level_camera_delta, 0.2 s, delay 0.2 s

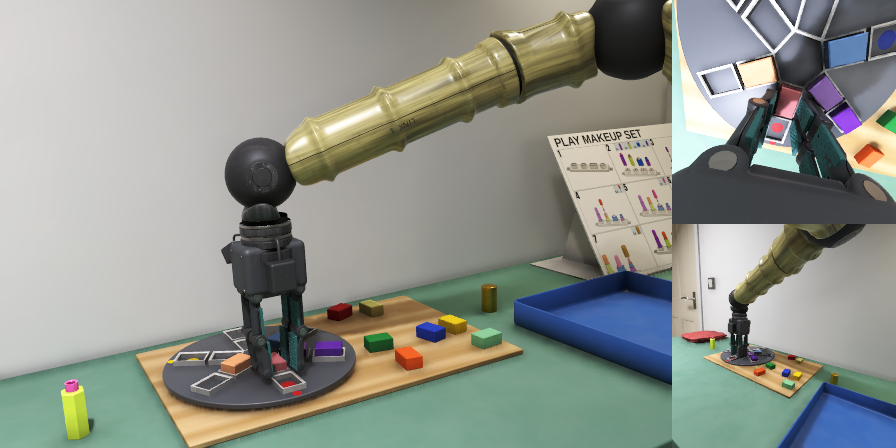R -92 323 780, 1 100 -1, 89 -1 46, 29. Camera 371, -1 20 98, 100 5 0

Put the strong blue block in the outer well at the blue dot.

R527465519500496500500
